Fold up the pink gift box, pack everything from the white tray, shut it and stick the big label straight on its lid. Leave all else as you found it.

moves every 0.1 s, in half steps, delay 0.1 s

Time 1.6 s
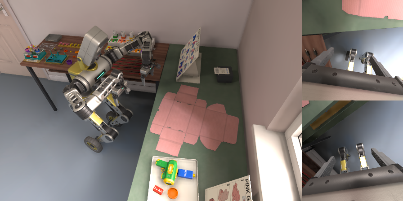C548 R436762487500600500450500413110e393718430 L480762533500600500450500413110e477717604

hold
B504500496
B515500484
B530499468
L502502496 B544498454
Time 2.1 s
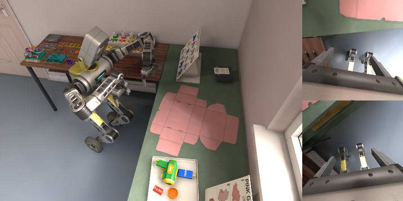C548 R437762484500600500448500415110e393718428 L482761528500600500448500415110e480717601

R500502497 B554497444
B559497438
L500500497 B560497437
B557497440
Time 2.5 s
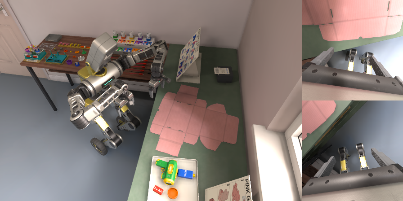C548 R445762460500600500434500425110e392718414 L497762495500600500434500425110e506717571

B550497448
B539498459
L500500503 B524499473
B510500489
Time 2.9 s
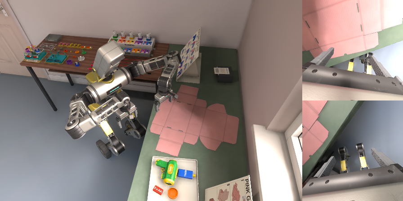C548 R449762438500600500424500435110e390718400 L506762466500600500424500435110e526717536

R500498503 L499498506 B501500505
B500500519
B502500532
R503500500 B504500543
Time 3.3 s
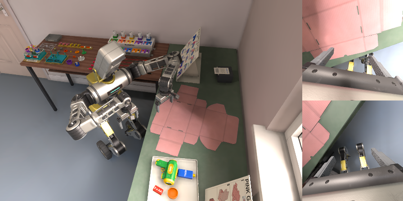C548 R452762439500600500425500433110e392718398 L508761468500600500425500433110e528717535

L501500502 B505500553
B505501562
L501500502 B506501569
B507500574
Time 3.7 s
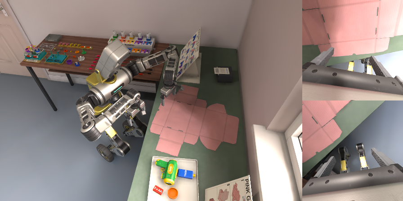C548 R465762446500600500438500422110e411718396 L515761484500600500438500422110e525718552

B507500577
B506500577
B506501575
B506501570
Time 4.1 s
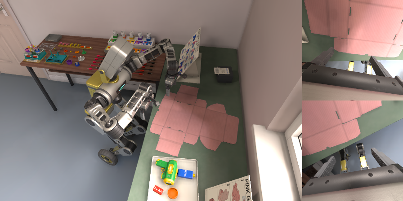C548 R481762459500600500457500410110e439718397 L521762508500600500457500410110e515718576

B506500564
B505500556
B504500547
B503500535
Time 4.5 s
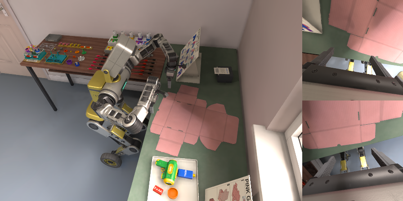C548 R491762471500600500474500403110e463718404 L521761527500600500474500403110e502718594

B501500522
L500500497 B500500510
R499500498 L500500497
hold
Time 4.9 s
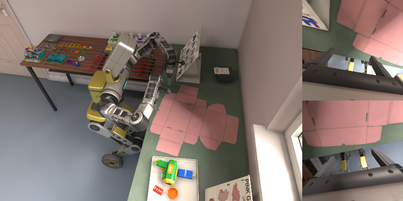C548 R493762476500600500480500402110e471718408 L521761533500600500480500402110e496718600

hold
hold
hold
R500492500e500492500 L500492500e500492500
R500476500e500476500 L500476500e500476500
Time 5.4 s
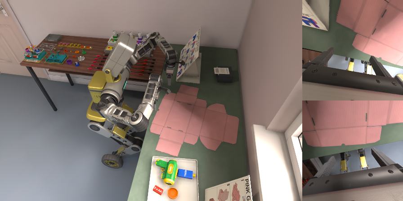C548 R493762475500600500480500402110e471718408 L521761532500600500480500402110e496718599

R500458500e500460500 L500458500e500460500
R500450500e500452500 L500450500e500454500
R500448500e498452501 L500448500e500452500
R500454500e500456500 L500454500e499456498
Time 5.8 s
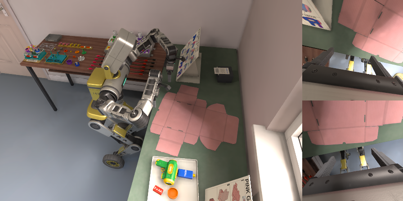C548 R493753475500600500480500402110e471711408 L521752532500600500480500402110e496710599

R500464500e500462500 L500464500e500460500
R500482500e502474499 L500482500e501474502
R500496500
hold
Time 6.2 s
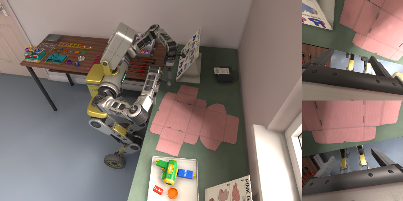C548 R493746475500600500480500402110e471703408 L521746532500600500480500402110e496702599

hold
hold
R527522472502502499460 L534526482499504498460
R554546442500506497460 L567554465498506497460
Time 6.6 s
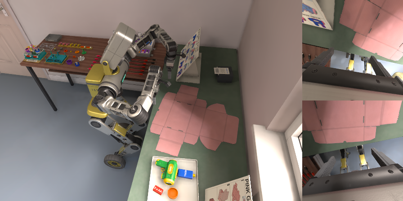C548 R494747475500600500480500402106e471703408 L521746532500600500479500402110e496702599

R568558427500508497470 L582568456499506498463
R565556429500506497500 L582566459496506498500
R563556431500506497500 L582566459496508498500e533528443
R563556431500506497500 L583566458498508497500e529528441
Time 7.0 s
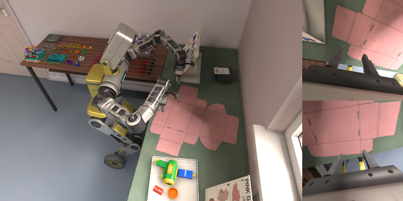C548 R508759460502600501475501403060e468711400 L538760523501600498475498403060e504708590

R563556431499506496500 L582566456496508495500e530532433
R564556432501506494500 L581566457496508495500
R566556431502506496500 L582566459496508495500
R564554432500506497500 L581566457498506497500
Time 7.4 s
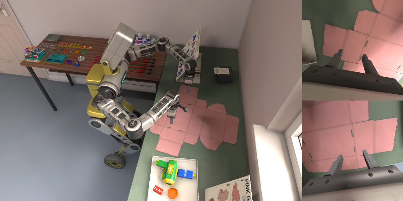C548 R521771445504600502471503404060e465719397 L556775514503600496469497405060e510715576

R561552435499506496500e504518502 L577564460498506497500
R557550440499506496500 L571560462496506495500
R557550440500506497500 L551554475498504497500
R557554440500506497500 L523550488
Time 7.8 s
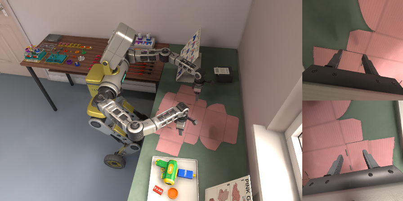C548 R534782432506600502467504406060e467724397 L571788507504600494465495406060e512725557

R542552456 L508540497
R520546483500502497500 L502532499
R506538498 L500520500
R500530500
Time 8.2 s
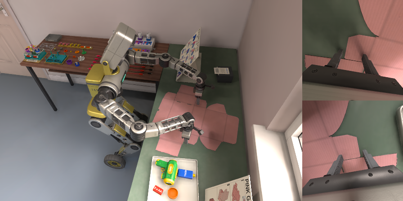C548 R541793424507600502464505407060e470730400 L573796506504600494465496407060e512731550

R500518500
R500508500
hold
hold
R503504508 L497502492
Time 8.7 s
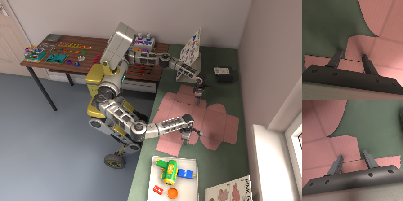C548 R541796424508600502464504407060e470731400 L573796506505600494465496407060e512731550

R506502515 L494500485
R508500517 L493500480
R506500515 L496500491
R508500517500494500500 L488500504500496500500
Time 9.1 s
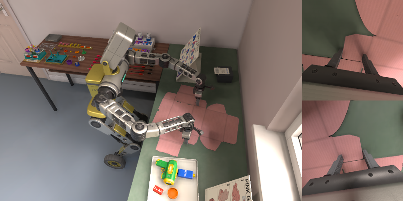C548 R542796426508600502464504407061e470732401 L572796504505600494465496407060e512731549

R512500523502488499500 L477500520500490500500e506486555
R514500529502486499500 L473500528497486500500e506482568
R511500529502486499500 L472500526498488501500e500482560
R508500524 L480500513498492501500
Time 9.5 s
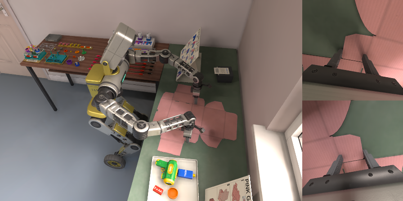C548 R544796429507600502471504404062e473732404 L568796509506600494472496404061e512729558

R505500516500496500500 L490500500
R504500512494498502500 L495500494507500500500
R504498512485500504500 L497498492518500497500
R502498513481500504500e524484529 L496498491519500496500
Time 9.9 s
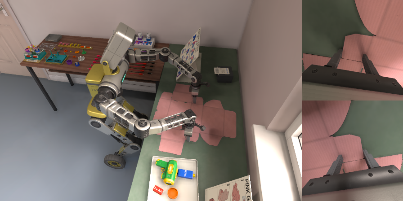C548 R545795430506600497473499404062e474731406 L567795510507600499474501403061e512727562

R502498513481500504500 L496498491518500497500
R502496513485498504500 L496496491515500496500
R504490515492498503500 L496490488509500498500
R506478521503498500500 L495478484498500501500
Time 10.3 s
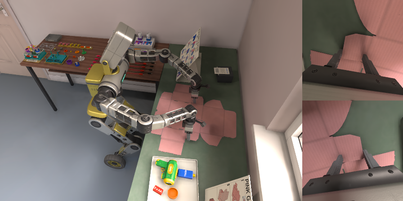C548 R545794430503599483474485405062e478728411 L567794510511599512474515404061e512725555

R506464525512500496500 L493464478488500504500
R508456534520500493500 L490456470482502506500
R510456540522498493500 L488456464479502506500
R510462547525498494500 L487462455475500506500
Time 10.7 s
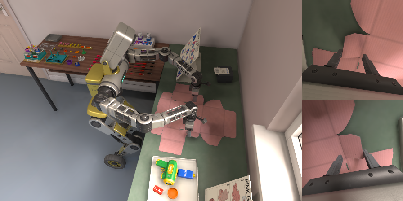C548 R546786434505599490473492404063e478726410 L566786507509599506474508404062e512723556

R514472552530498493493 L485472449472500509495
R514488559534500492500 L483488443468500511500
R517506562537500490490 L482504439464502512488
R517526562538498491500e494530492 L482524439462502513500
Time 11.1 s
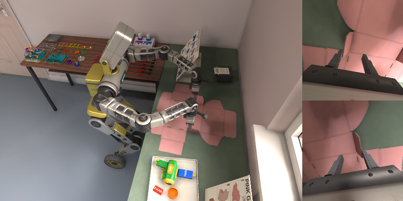C548 R549777443511599509474511404049e477725410 L563777497505599487474488404048e512721557

R515544556538498494494e491540492 L484542445464500515495
R511560544538500494500e492550489 L488560457465500513500
R507568530534500495500 L491568472468500511500
R505566516520502497500 L496570485482498509500
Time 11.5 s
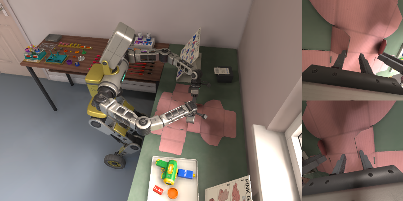C548 R551784454516593534476537411042e476730409 L560783486497592462475463411042e513727559

R506538518 L494540482e498518494
R503526510 L497526490e498506491
R501510504 L500510497502500499500
R498474497487500502500 L502472503512500496500
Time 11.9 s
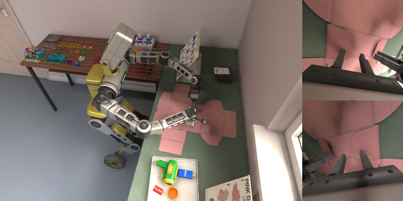C548 R552791457518590540476543413042e476738409 L559791483495590456477456413043e512734559

R493438488473500508500 L502436513527500492500
R478418474467500509500 L496418535533500491500
R458426464468500511500 L483428555533500491500
R435458473477498512500e481452474 L459458558526502498500
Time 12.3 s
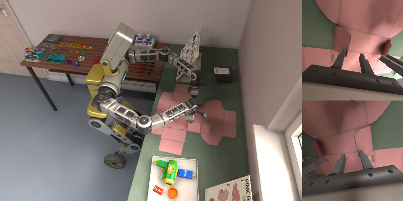C548 R549778453513597522474525407042e477729410 L559778488500597474475475407043e512725557

R417486489486498515518e472474466 L434486552520502507517e496470548
R408508491492498513500e465494456 L424508552513502508500e494482559
R409518488494498509500 L426516555508500504500
R408524484495500504500 L429524563507500502500
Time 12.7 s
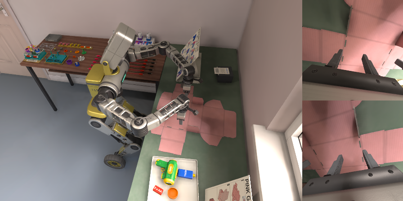C548 R532776450504599512474513404060e472723403 L545776500498599487474487404060e511717568

R408528481495500504500 L432528563506500501500
R408528481495500504500 L432528563507500500500
R408528481495500504500 L432528563e477500567
R410528480494500502500 L433528565504500499500e473498565
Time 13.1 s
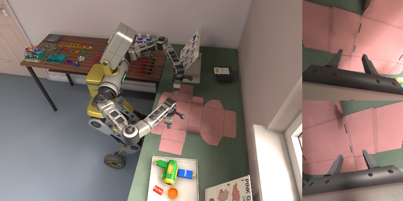C548 R512781446503600508474509404060e461725392 L530781513498600492474491404060e508718584

R413530480494500502500 L435530563506500498500
R428542484e456508475 L445542551506500501500
R447550489497500502500e468510484 L460550537504502502500e490510517
R472534493 L479536518e494514515
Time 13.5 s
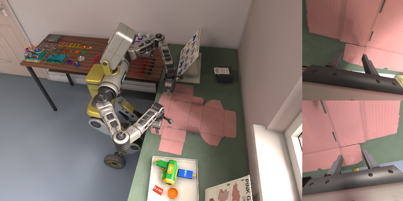C548 R495789442502600505474505404060e449727385 L518789525499600495474495404060e503719596

Le498512504
R500502500 L501502502
hold
R500504500 L500504500
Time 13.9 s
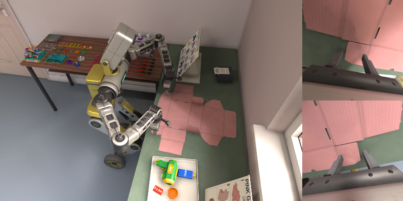C548 R493792442501600504474504404060e447729384 L516792527499600495473495404060e502721598

R500516500 L502516499502500499500
R502528503 L502528496
R503522510 L500522490
R505508516 L496508485
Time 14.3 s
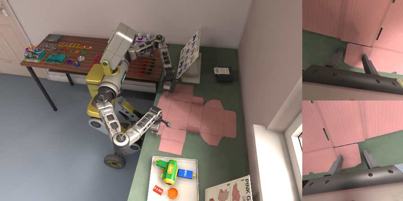C548 R493796442501600504474504404060e447730384 L516796526499600496473496404059e502722597

R504504519 L496502481
R504502519500500500500 L495502484500500500500
R504502512492500503500 L497500490509500498500
R504500512484500505500e542488523 L496500488516500495500
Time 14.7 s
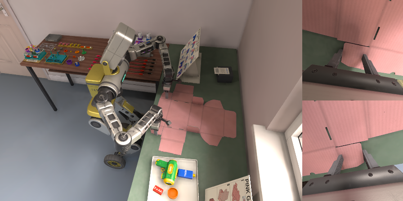C548 R494796444501600502474502404060e450731385 L516796524500600498473498404060e504723595

R504500512482500506500 L496500488518500494500
R504500512484500505500 L496500488516500495500
R505498514488500504500 L496498485515500496500
R505494516492500503500 L496492485509500498500
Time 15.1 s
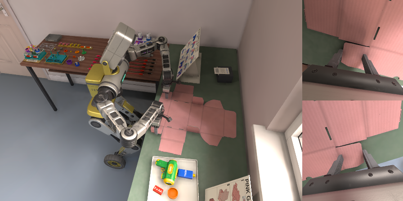C548 R494794444497599487474487404060e458728390 L516794524504599513474513404060e507720587

R506482521503500500500 L494480479496500501500
R507464522512500496500 L493464478487500502500
R508456531520500493500 L492456469481500504500
R510458537522498493500 L490458463478500507500
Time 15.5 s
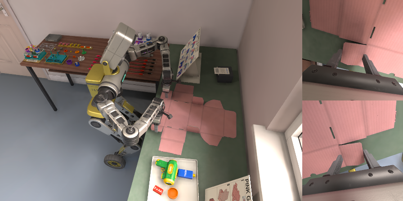C548 R494789446496599488473487405063e460726391 L515789522504599512474513404063e508718585

R513464545527498492506 L487464455472502509507
R514472552533498491490 L485472449467502509490
R517486560537500490500 L484488442466500511500e497510512
R518508564540498490492 L482506436461502511491e498522511
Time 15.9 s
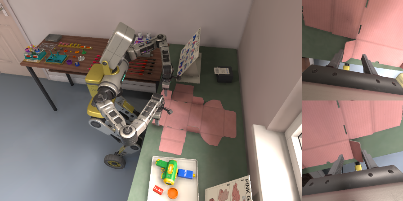C548 R496779454502600504473504404056e458724390 L513779514500600496474496404055e506716588

R517526562540498490500 L482526439460502513500e498538514
R516544555541498492494 L485544446461500514495
R512562543540498493500 L488560457462500513500
R510570530534500492500 L493570470468500511500
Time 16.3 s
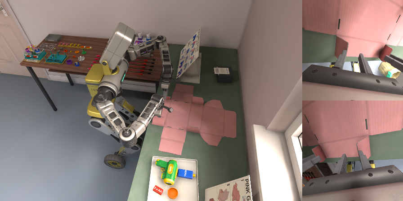C548 R500779468509595531475533409037e457728390 L509779501492595469475468409037e506720589

R507566520521500494500 L496570481480500507500
R503538518 L494540482
R501526512502500499500e505506504 L496526491
R501510504498500501500e508494504 L500510497502500499500
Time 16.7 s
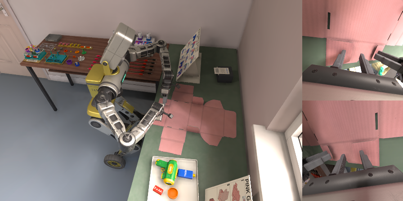C548 R501791471512590542476543413043e454736388 L508791497489590458476457413043e506730591

R500476497488500504500 L502476503513500498500
R496438488476500508500 L504438512525500494500
R492414473469500508500 L508414527533500491500e506422475
R489422461467500509500 L509420538531500492500
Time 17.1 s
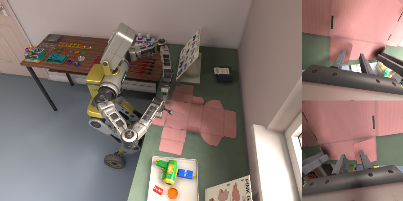C548 R501783469508595531475532409042e458731390 L509783499492595470475469408043e507725588

R493452470479500506500 L509452528521500494500
L503484510
hold
hold
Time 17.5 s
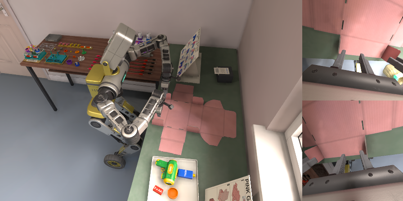C548 R499774465505598519474519405042e460724392 L510774504495598482474481405043e507715586

hold
hold
hold
L502502499
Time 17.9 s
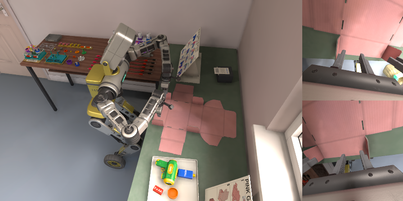C548 R499774465505598519474519405042e460724392 L510774504495598482474481405043e507715586

hold
R500500500 L500502500
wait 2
R528508517490500503528 L500502507499528496540
R557514533482500506540 L501502514501558492540
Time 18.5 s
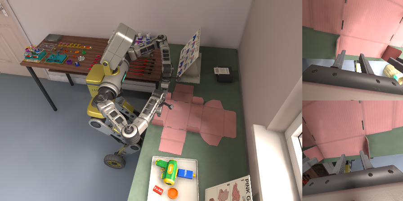C548 R499774465505598519474519405042e460724392 L510774504495598482474481405043e507715586

R570518540478500507540 L503504520500570490540
R567518537478500507530e570486585 L502502519500570490527e497502512
R557528530481500504500 L502502519500570490500
R547542523487500502500 L502504519502570489500
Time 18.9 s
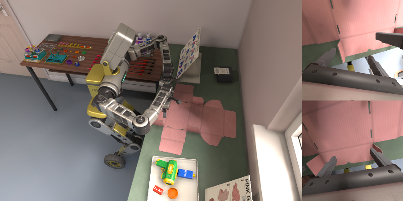C548 R512778472500600504474504404110e476722408 L510775507494599484433484427110e506717588

R530564510493500500500 L502504519502572489500
R516574501 L503502518499572488500
R506564498 L503502518499570488500
R502548499 L502504516500570490500e496500511
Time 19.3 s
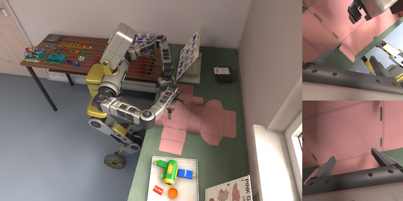C548 R519790475499600497474497404110e481727416 L511775511495599487405491471110e506719590

R500538500 L502506516500568490500e496500508
R500534500 L502514513500564490500e496502508
R499536498 L507548510501540494500e501524502
L512574503e505538496
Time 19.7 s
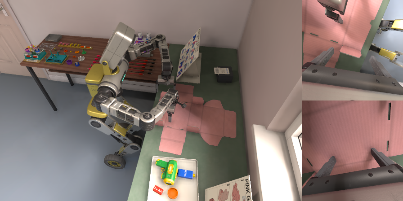C548 R520795475501600500474500404108e481731416 L511777515497599489402499520110e505719592

L523558498500502500500e504526492
Re506514511 L530522493
L530490493
L527478492
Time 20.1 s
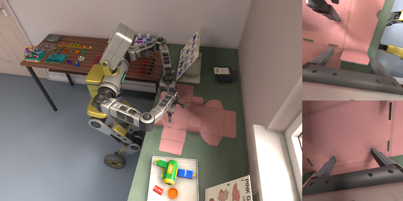C548 R520795475500600500474500404108e481731416 L515787515497599490404500527110e506724591

L531470492
L542462489
L553462488
L561468485
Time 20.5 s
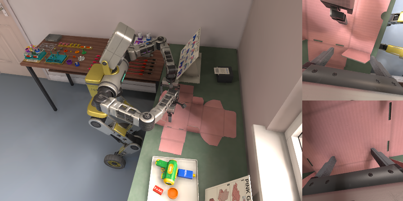C548 R520795475501600500474500404108e481730416 L519781513496599490404499527110e507721589

L567476483
L568486481
L568498481
L565508484
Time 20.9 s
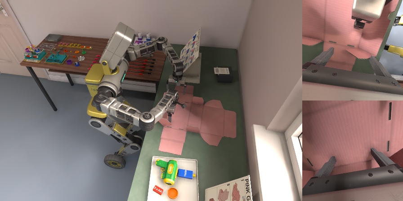C548 R520795475501600500474500404108e481730416 L531774510495599490404498527110e509719583

L559516486
L553522488
L540522493
L525520496
